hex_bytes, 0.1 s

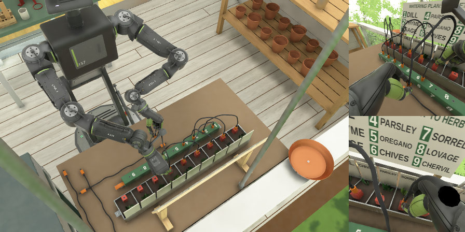R 8 1294 529, 36 92 17, 44 -1 -90, 0, tips 15 36 124, 16 57 125, 7 44 65, -10 41 58, -22 41 53. L -59 1294 699, 2 79 -61, -100 1 -2, 1, tips 14 -36 124, 16 -59 127, 6 -45 63, -10 -43 56, -22 -42 51. Base. Camera 2206, 2 85 53, 100 -3 0

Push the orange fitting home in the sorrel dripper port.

7EF7FC82C800800800FFF80080080080080080080180E7F780180F7F2800800800800800800800800800FFF813803802800800800800800800800800800800800800800800800
